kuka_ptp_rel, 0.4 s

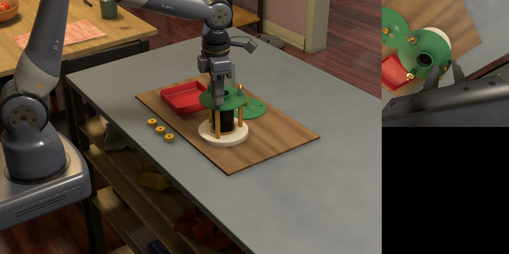R joints 20 31 80 -1 69 0, 497 -163 148, 0 -1 -100, -34 -94 1, 30. Torso joints 528. Base. Camera -214 -1224 842, 44 73 -52, 85 -53 -4

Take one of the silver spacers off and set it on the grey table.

PTP_REL {A1 -0.08, A2 0.41, A3 0.64, A4 0.00, A5 -1.05, A6 0.09}
